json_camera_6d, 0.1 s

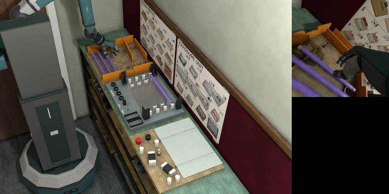R -231 -271 2232, 0 73 68, 92 -27 30, 23, tips 15 27 125, 22 66 125, 4 66 125. Base. Camera 2225, 0 -73 -68
{"arm": {"position": [-0.231, -0.271, 2.232], "rotation": [-0.403, -0.625, 0.669, 0.915, -0.272, 0.297], "gripper": 0.023, "thumb": [0.015, 0.027, 0.125], "index": [0.022, 0.066, 0.125], "middle": [0.004, 0.066, 0.125]}, "base": [0.000, 0.000, 0.000]}

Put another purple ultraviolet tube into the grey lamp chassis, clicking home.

{"arm": {"position": [-0.231, -0.270, 2.234], "rotation": [-0.402, -0.625, 0.670, 0.916, -0.272, 0.296], "gripper": 0.023, "thumb": [0.015, 0.028, 0.125], "index": [0.021, 0.065, 0.125], "middle": [0.004, 0.065, 0.125]}, "base": [0.000, 0.000, 0.000]}
